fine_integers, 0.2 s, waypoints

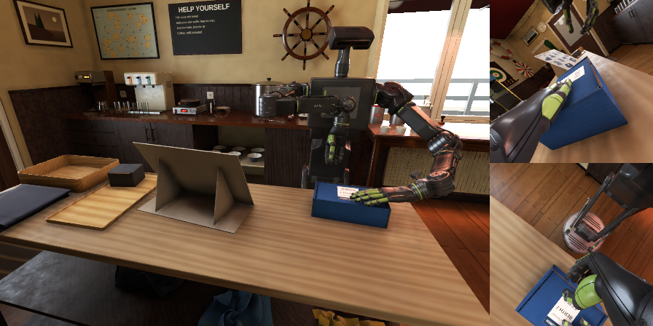R 364 -43 166, 68 -9 -73, -74 -8 -67, 19, tips 15 30 124, 21 64 125, 4 64 125, -13 64 122, -27 66 109. L 495 119 20, 4 -41 -91, -8 91 -41, 30, tips 55 -104 74, 27 -144 97, 4 -154 101, -18 -146 96, -40 -123 85. Base. Camera 1364 -150 518, -91 -22 -36, -23 97 -1
36366,-4265,16615,-18589,17859,-8211,1905,1481,3005,12415,2088,6414,12547,418,6404,12546,-1264,6450,12175,-2731,6595,10914,49486,11908,1998,-1404,30475,-6570,3020,5511,-10352,7430,2657,-14354,9690,401,-15389,10116,-1789,-14577,9642,-4023,-12312,8524,0,0,0

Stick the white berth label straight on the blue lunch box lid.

36403,-4313,16573,-18597,17876,-8218,1904,1532,2931,12416,2091,6486,12518,425,6369,12460,-1261,6478,12173,-2711,6592,10900,49431,12057,1848,-1487,30681,-5989,1423,5566,-10342,7432,2653,-13967,10092,223,-14554,10964,-1789,-14391,9802,-4022,-12358,8462,-3,-2,-1
